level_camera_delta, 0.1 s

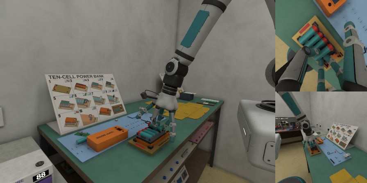R 95 239 545, -23 97 2, 69 15 71, 16, tips 0 -17 147, 95 -31 143, 8 11 146, -9 13 147, -89 -29 145. Base. Camera 305, 1 16 99, 100 -3 0

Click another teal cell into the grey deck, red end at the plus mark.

R500500500500500500485t500507497i500500500m499495498r501496499l500500500 B500500500
